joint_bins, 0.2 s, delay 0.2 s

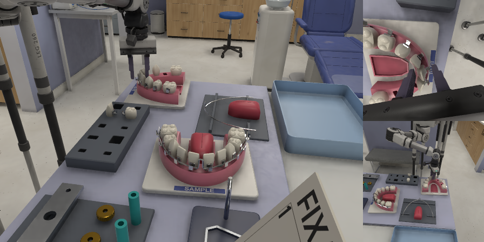R joints 24 105 -96 128 -82 77 152, 531 241 71, 0 -1 -100, -76 -65 1, 36. Torso joints 628. Base. Camera 1114 -470 414, -44 75 -49, 86 51 1

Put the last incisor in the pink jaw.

144 133 138 131 137 132 126 84 128 128 128 128
